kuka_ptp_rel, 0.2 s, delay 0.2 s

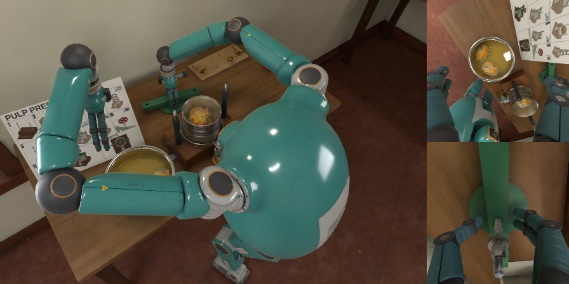R joints 104 38 -107 64 110 -62 -111, 592 -144 48, 0 0 -100, -89 46 0, 53, tips 0 -36 146, 12 34 147, -12 35 147. L joints 121 79 -77 103 -65 102 9, 440 247 377, 0 0 -100, 71 -70 0, 126, tips 0 88 137, 12 -87 139, -12 -87 139. Torso joints 452. Base. Camera -141 489 1104, 34 -44 -83, -78 -63 2

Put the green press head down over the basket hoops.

R: GRIP(42.9)
R: SET_thumb({thumb_x 0.0, thumb_y 5.3, thumb_z 0.0})
R: SET_index({index_x 0.0, index_y -6.2, index_z 0.0})
R: SET_middle({middle_x 0.0, middle_y -5.7, middle_z -0.3})
